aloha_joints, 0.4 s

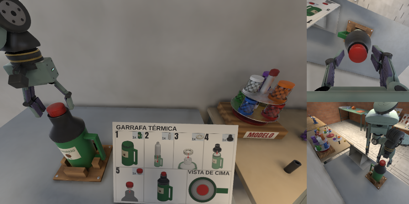R joints -63 113 61 93 63 115 149, 661 84 323, 0 0 -100, 20 98 0, 75. Torso joints 608. Base. Camera 233 -41 573, 71 -38 -59, -47 -88 0
[-1.095, 1.968, 1.068, 1.621, 1.103, 2.007, 2.609, 0.63, 0.608, 0.000, 0.000, 0.000]

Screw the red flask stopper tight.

[-1.094, 1.995, 1.069, 1.595, 1.085, 2.011, 2.622, 0.62, 0.607, 0.000, 0.000, 0.000]
